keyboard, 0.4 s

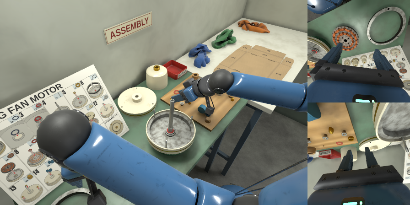R 87 516 553, -50 71 49, -69 0 -72, 39. L -150 442 191, -4 99 14, -96 0 -28, 94. Base. Camera 618, -2 71 71, 100 3 0

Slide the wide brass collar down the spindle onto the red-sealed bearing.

R> a16 f33 w51
